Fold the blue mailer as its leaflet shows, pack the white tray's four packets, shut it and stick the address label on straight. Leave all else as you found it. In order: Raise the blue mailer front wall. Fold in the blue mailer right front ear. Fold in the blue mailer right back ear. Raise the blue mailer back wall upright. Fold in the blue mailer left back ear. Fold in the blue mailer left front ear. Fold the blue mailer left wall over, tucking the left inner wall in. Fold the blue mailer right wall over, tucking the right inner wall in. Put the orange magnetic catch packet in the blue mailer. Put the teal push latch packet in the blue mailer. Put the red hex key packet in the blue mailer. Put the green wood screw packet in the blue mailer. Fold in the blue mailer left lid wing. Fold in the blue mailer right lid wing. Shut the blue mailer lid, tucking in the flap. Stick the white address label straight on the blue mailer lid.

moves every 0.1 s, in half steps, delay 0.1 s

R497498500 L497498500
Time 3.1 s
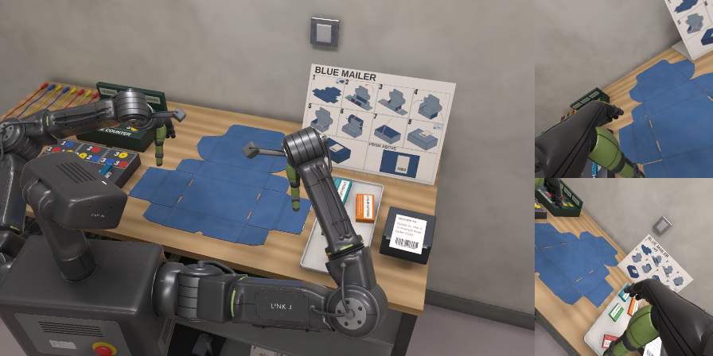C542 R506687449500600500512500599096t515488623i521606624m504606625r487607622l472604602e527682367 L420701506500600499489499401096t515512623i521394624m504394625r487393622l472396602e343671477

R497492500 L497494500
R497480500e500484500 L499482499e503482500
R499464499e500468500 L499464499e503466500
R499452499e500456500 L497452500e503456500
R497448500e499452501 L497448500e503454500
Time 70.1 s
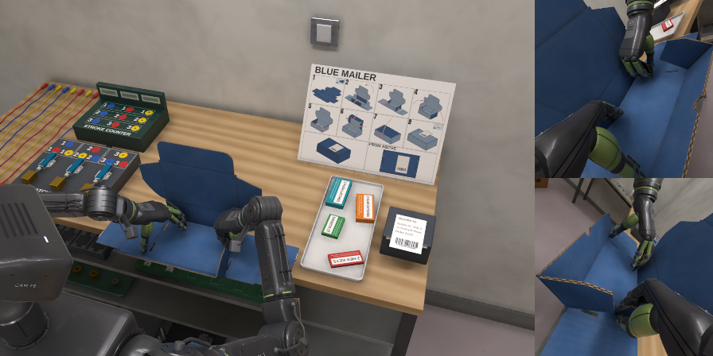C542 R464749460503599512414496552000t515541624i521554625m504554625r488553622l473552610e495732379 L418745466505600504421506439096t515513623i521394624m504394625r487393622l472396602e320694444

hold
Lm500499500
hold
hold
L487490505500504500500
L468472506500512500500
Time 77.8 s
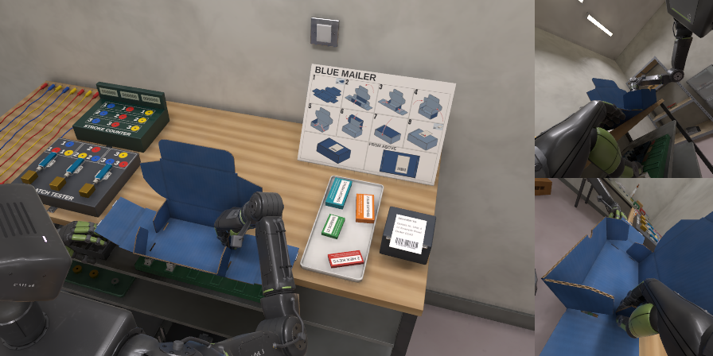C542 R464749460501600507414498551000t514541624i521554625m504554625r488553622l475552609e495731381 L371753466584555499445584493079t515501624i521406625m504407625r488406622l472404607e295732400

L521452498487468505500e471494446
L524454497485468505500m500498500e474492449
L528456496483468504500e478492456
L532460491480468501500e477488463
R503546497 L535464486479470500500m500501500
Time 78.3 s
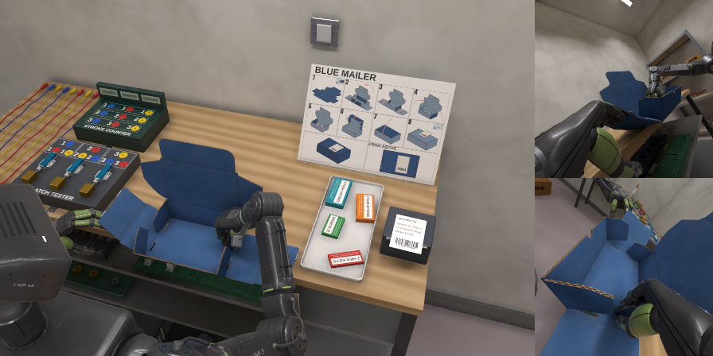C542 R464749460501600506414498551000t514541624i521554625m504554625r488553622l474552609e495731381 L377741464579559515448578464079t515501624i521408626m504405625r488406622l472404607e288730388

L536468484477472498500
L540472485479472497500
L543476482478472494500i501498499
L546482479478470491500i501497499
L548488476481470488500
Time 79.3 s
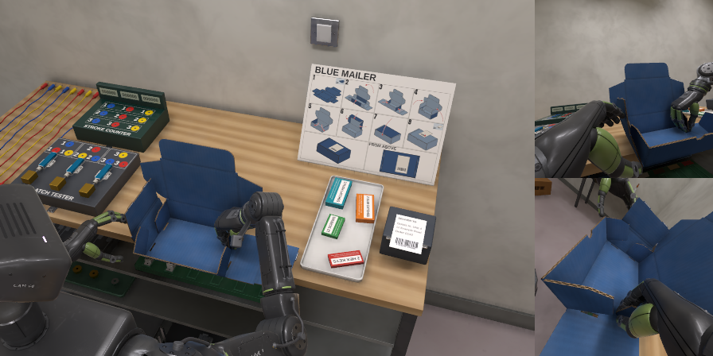C542 R464749460501600506414498551000t514541624i521554625m504554625r488553622l474552609e495731381 L400732452575556534490561422080t515501624i521404625m504406625r488406622l472404607e288726397

L539498514
L528494528499498501500i501502501
L520492537i501502501
L515492540500502500500
L515492538499506501500t499499501i500501500
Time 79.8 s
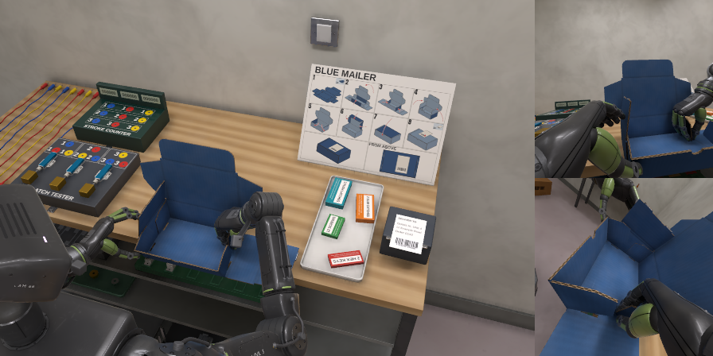C542 R464749460501600506414498551000t514541624i521554625m504554625r488553622l474552609e495731381 L406730458574557535492560420080t516502624i521407626m504406625r488406622l472404607e296730404

L516494530499512504500t499498501e496464543
L519496520499522507500i500500499e486430557
L520500513499528510500i500497499r500501500l500501501e480402566
L519502509498530511500t500493501i500499500m500501500r500505500l500504502e486396563
L516504506498530511500t501490501i501502501m500502500e494404551
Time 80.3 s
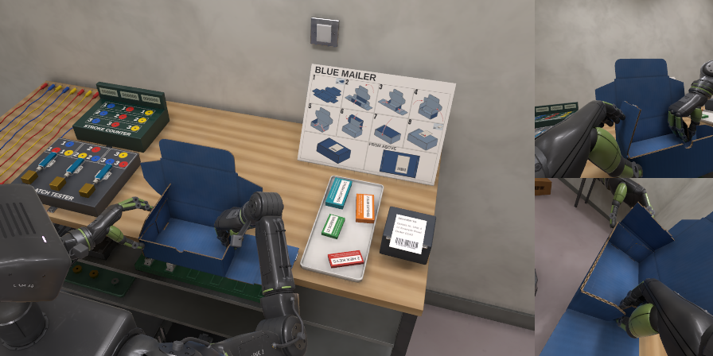C542 R464749460501600506414498552000t514540624i521554625m504554625r488553622l474552609e495731381 L410729461576561522475558423082t515503624i520406625m504406625r488406622l472405607e293711419

L517504505495528512500i501503501e504408547
L519504503494526513500e515416543
L519504503495524514500e515420538
L519506503494526519500i500502500m501501500r500501500l500501500e524416538
L519508503492526520500t500495500i500500499e533414538
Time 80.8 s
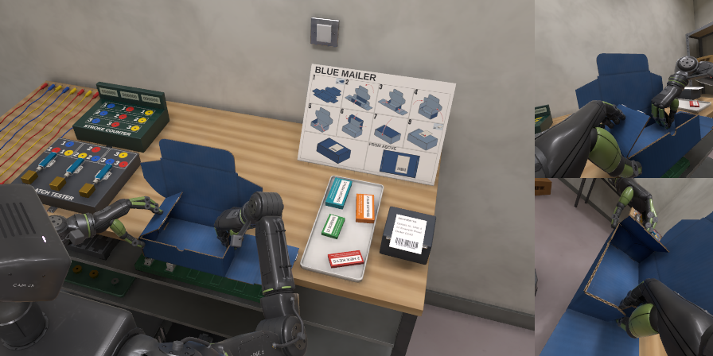C542 R464749460501600506414498552000t514541624i521554625m504554625r488553622l474552609e495731381 L412730461570572499448549430076t515499625i521408626m503407625r488410622l472409609e296688430

Re495512490 L519508503492524517500t500497500m501501500e535428532
L517510502494520516500t500498500i500498500
L513510501495514512500t500498500i500498500m500499500
Lt499498500
L507508501t499498500i500499500
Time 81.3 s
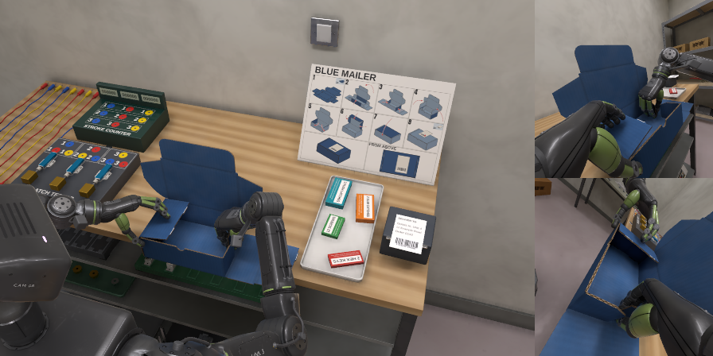C542 R464749460501600506414498552000t514541624i521554625m504554625r488553622l474552609e495731381 L414731461561578488435541436078t516500624i521407626m504408625r488409621l472409608e302676435

Lt499499500
L506508500
L501508493500508503500
L494508486504514504500
L489508482509522505500i500501500m500499500r500498500l500495498
L485510484513526506500t500501500m500498500r500498500
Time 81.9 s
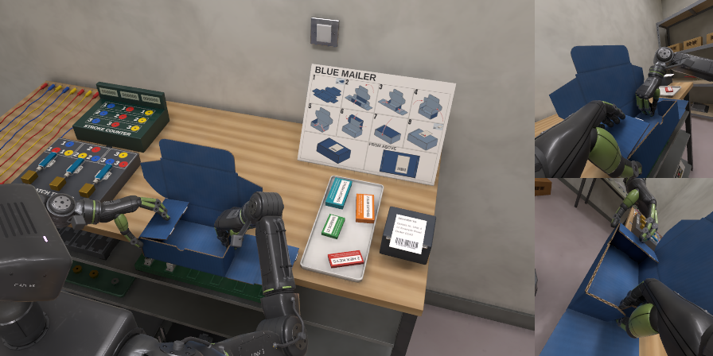C542 R464749460501600506414498551000t514541624i521554625m504554625r488553622l474552609e495731381 L413731459559580487430542442078t515500624i521406626m504408625r488407621l472409608e300676434

L484510491517528505500l500496499e480530487
L490508499511518502500e487530491
L497508503503506503500e494514497
Lm500504501
hold
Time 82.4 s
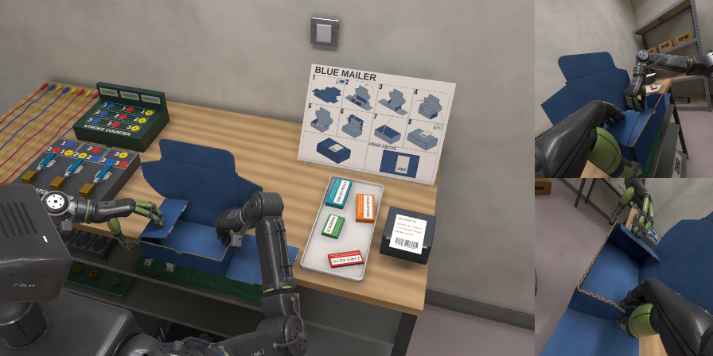C542 R464749460501600506414498552000t514541624i521554625m504554625r488553622l474552609e495731381 L409732457555583487421546458081t515501624i521407626m504403625r488405621l472404607e297681432

L503502503500500500500m499505501
Lt500499500
R506544497492500500500 L502504507504508501500m499505500
R507544495489500501500 L501508511513514501500m500505500
R508544494487500499500 L498510511516518501500
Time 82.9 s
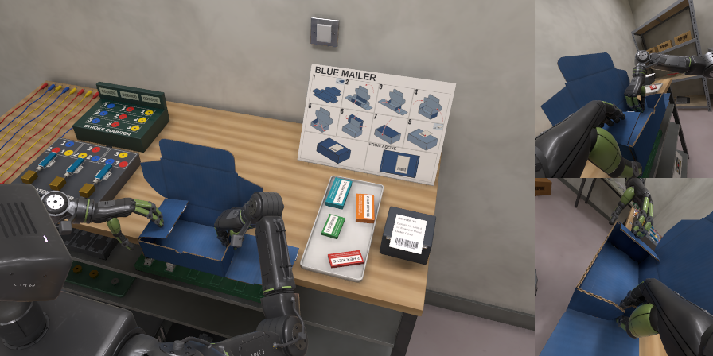C542 R464749460501600506414498551000t514541624i521554625m504554625r488553622l474552609e495730381 L409732458555583488420547463079t515500624i521407626m504405626r488405621l472404607e297684431

R508544494487500499500 L496512513516518501500
L504512520517520499500e506544500
L514514526520522496500e519558506
L520516532518524492500m499503500e529562510
L523516531518524489500e533558511
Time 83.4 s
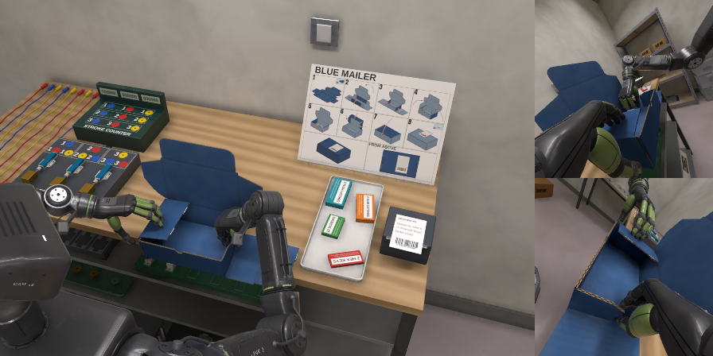C542 R464749460501600504414498551000t514541624i520555625m504554625r488553622l475552609e495730382 L409735462555583492417554488078t515500624i521407626m504408625r488405621l472404607e300697432

L527514527516520488500m499501500e536560508
L528514523515516487500e536558505
L526514516509510490500e528546501
L522510509507504493500m500499500e521532500
L516506504503502497500
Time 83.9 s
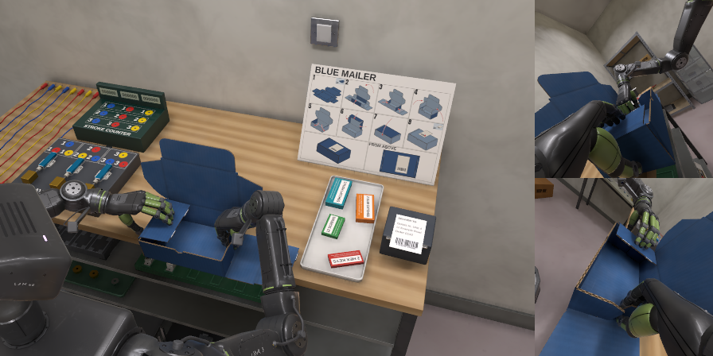C542 R464749460501600504414498551000t514541624i520555625m504554625r488553622l475552609e495730382 L415737468563577493423563507078t515500624i521407626m504408625r488405621l472404607e308710433

L509504502
Lm500499500
hold
Lt500494501i500501500m500502500r500506500l500504501
L504504501500502503500t500490501i500503500m500503500r500507500l500506502
L504506501500502506500
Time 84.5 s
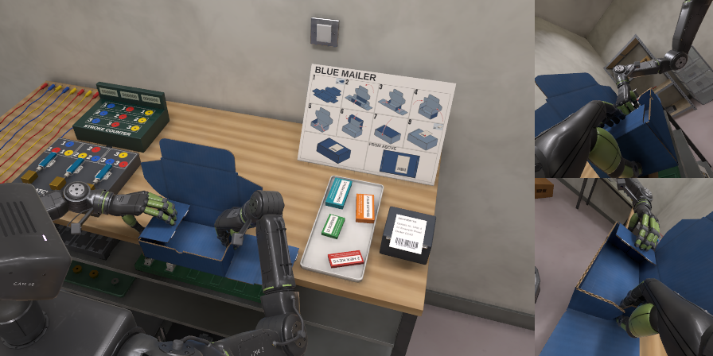C542 R464749460501600504414498551000t514541624i520555625m504554625r488553622l475552609e495730382 L416738468563578493423563509076t515499624i521407625m504407625r488411621l472409608e309710433

L506506503500502508500i500504500
L507506501500504508500m501503500
R510544492 L507506501500504508500
L506506500502504507500
L506508500502504507500t500493500i500504500m500504500r500503500l500502500
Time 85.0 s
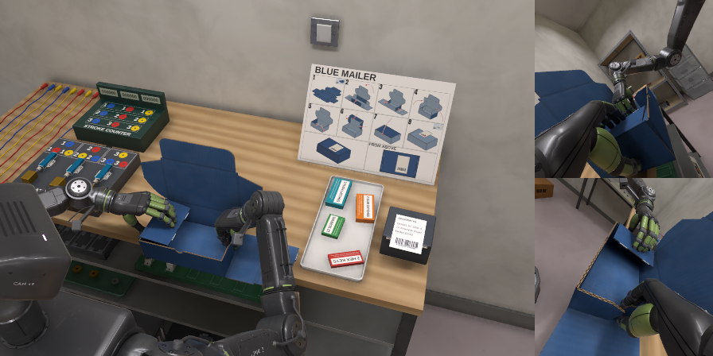C542 R464749460501600504414498551000t514541624i520555625m504554625r488553622l475552609e495730381 L416739468557582493419557512071t516495625i521409625m504409625r488412621l472410609e310707435

L506508500500504508500
L506508500500504508500t499494500m500504500r500503500
L506508500499502507500l500501500
L506508500499502507500m500503500
L506508500502504507500t499494500i500504500m500505500r500502500l500503500
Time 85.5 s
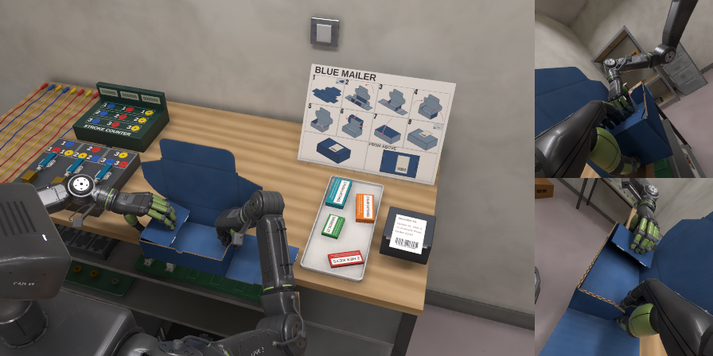C542 R464749460501600504414498551000t514541624i520555625m504555625r488553622l475552609e495730381 L415740468551586492415551514065t515492625i521412625m504412625r487414621l473413609e311705436

L504508498502504507500
L503508500500504508500t499494500i500504500m500505500r500502500l500502500
L503508500500504508500t500494500r500503500l500502500
L503508500502504510500t500494500i500504501m500505500l500502500
L503510500501504511500t500494500l500503500
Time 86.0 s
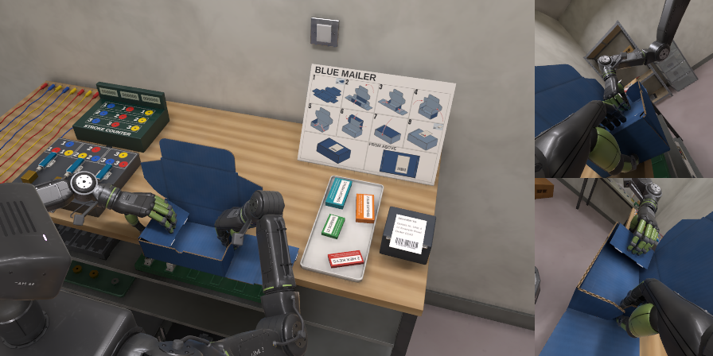C542 R464749460501600504414498551000t514541624i520555625m504555625r488553622l475552609e495730381 L415741468544590492412544518057t515487625i521416626m503415625r487417621l473417609e312703438

L503510500501504511500i500504500m501505500r501502500
L503510500501504511500t500495500r500503500l500502500
L503508500503504511500t500495499i501504499m501505499r500501500l500502500
L503508500503506511500t500495499i501504499m500505499l500503500
L501508499502506513500t500495500i500504500m500505500r500501500l500503500
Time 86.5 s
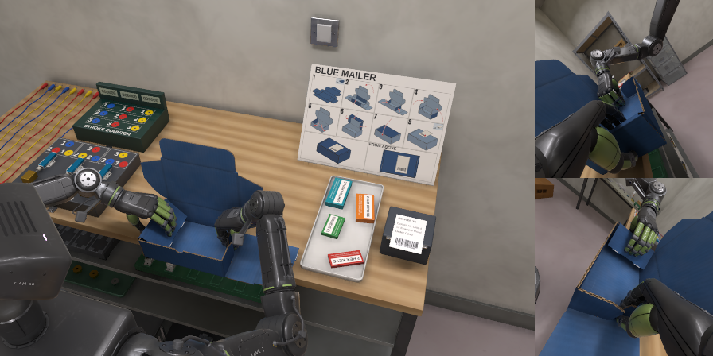C542 R464749460501600504414498551000t514541624i520555625m504555625r488553622l475552609e495730381 L414743468536593493409536522048t515483624i521420625m504419625r487419621l473420609e315700440

Lt500495500m500505500l500503500
Lt501496500i500503500
Lt501494499i500504500m500505500l499503500
Lt501493499i500505500m500505500r500501500
Lt501492499i500505500m500506500
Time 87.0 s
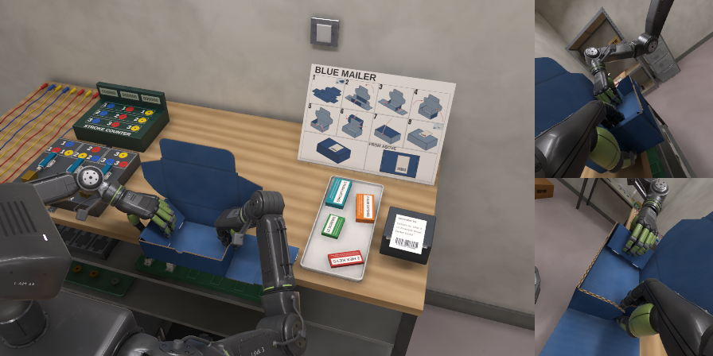C542 R464749460501600504414498551000t514541624i520555625m504555625r488553622l475552609e495730381 L414743467532594493408533523042t515480624i521424625m504423625r488420621l472425609e315699440

L504502501499500501500t501490499i500506499m500506499l500502500
L501502501499500504500t502489498m500506499r500501500l500503500
L499500501502502507500t502487498i500506499m500506499
L499500501503502506500t502487497i500506499m501506498r500502500l500503500
L500498503500502506500t502487497i500506499m501506498
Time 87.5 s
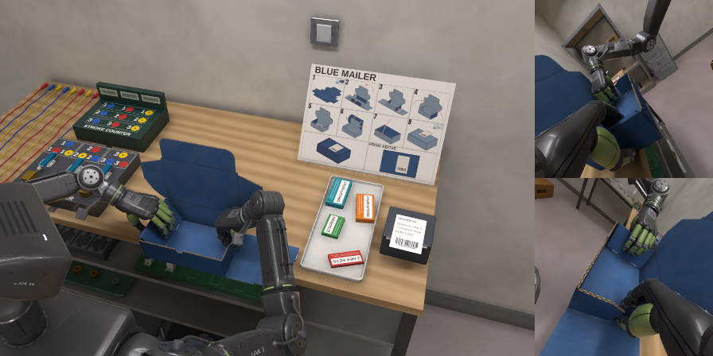C542 R464749460501600504414498551000t514541624i520555625m504555625r488553622l475552609e495730381 L412744468528596493407529524029t515474623i521430625m504429625r488421621l472428609e316698441

L499498504500502506500t502487497i500506499m500506498r500502500l500502500
L497496503502502507500t502487497i500506499m500506499r500502500l500502500
L496496504502502507500t501487497i500507499m500506499r500502500l500502500
L496498504502502507500t501487497i500507499m500506499r500502500l500503500e502484504
L497498503502502507500t501487497i500508499m500506499r500502500l500503500
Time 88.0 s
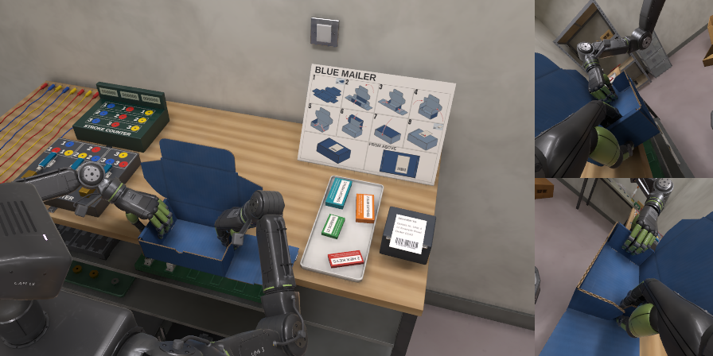C542 R464749460501600504414498551000t514541624i520555625m504555625r488553622l475552609e495730381 L411744468522597494406523527018t516466622i521433625m504432624r488424621l472432609e317695442

L496498504t501487496i499510498m500508498r500502500l500503500
L496500504498500496500t501485495i499512497m501510497r500503500l500501500
L496500504497500486500t501484494i499514496m501511497l501501500
L495500506495500482500t501483494m501511497r500503500l501502500
L495500506495500482500t501481493i500514496m500511496r500503500
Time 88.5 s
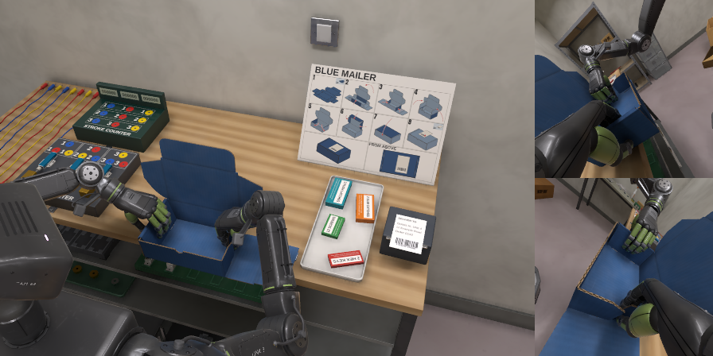C542 R464749460501600504414498551000t514541624i520555625m504555625r488553622l475552609e495730382 L411744468529595492409530527015t516465623i520435625m504434625r488428621l473432609e315698441

L496500504495498482500t502480493i500514496m500511496r500503500
L496498504495498482500t502480492i500514496m500511496r500503500
L497498503495500482500t502479491i500514495r500503500
L497498503495500485500t502478491i499514495m501510496r500503499l500504499
L499496504495498490500t502477490m501510496r500503499
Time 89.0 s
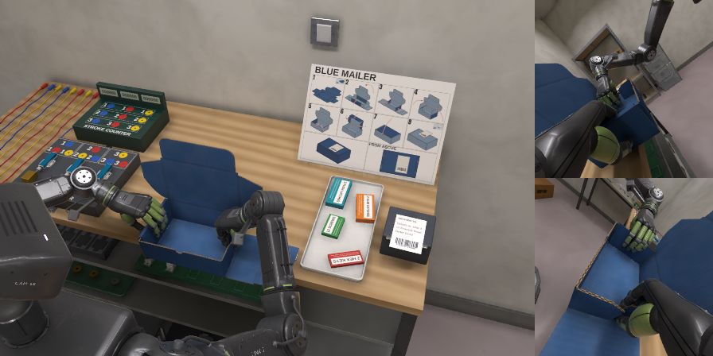C542 R464749460501600504414498551000t514541624i520555625m504555625r488553622l475552609e495730382 L410744468543590488414544526009t516463622i521439624m504438625r488432621l473431609e313704438

hold
hold
L500498503500496500500
L503502503503496511500
L503508503505496524500
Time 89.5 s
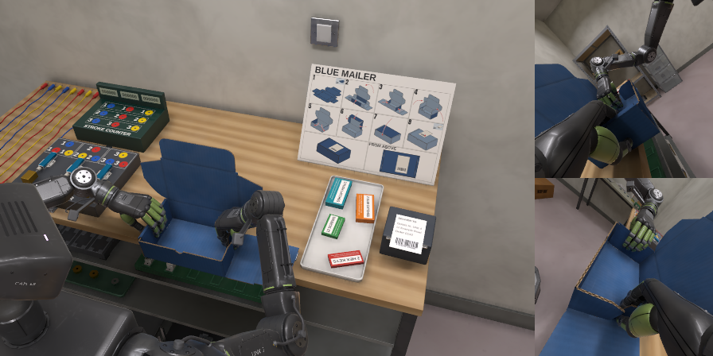C542 R464749460501600504414498551000t514541624i520555625m504555625r488553622l475552609e495730382 L410744468539591489413540527008t516462622i520439624m504439625r488434620l473432609e314702439

L504512501508496529500
L503518503509498532500i500514495m500511495r500501500
L503522503509498535500
L500528503509498535500
L497532503507500536500
